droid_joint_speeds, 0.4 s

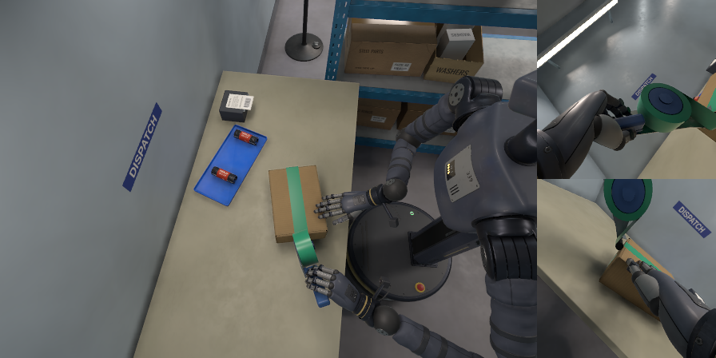R joints 10 13 -62 123 154 84 -129, 384 29 66, 24 5 -97, 95 18 25, 30, tips 55 104 74, 27 144 97, 3 154 101, -18 145 97, -40 123 85. L joints -23 54 4 124 34 5 0, 496 273 232, 85 -23 -48, -35 43 -83, 16, tips 15 -29 124, 23 -59 124, 4 -61 125, -13 -55 121, -27 -58 109. Torso joints 694. Base. Camera 554 393 1164, 10 -41 -91, -99 -9 -7

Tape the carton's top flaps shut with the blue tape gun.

[-0.01, 0.02, -0.01, -0.02, -0.04, -0.05, 0.03, 0.72, 0.000, 0.000, 0.000, 0.000, 0.000, 0.000, 0.003, -0.001, 0.002, 0.000, 0.000, -0.001, 0.000, 0.000, 0.000, 0.19, 0.12, -0.16, -0.04, 0.04, 0.02, 0.08, 0.99, 0.000, 0.000, 0.000, 0.000, 0.000, 0.000, 0.000, 0.000, 0.000, 0.000, 0.000, 0.000, 0.000, 0.000, 0.000, 0.000, 0.000, 0.000, 0.000]
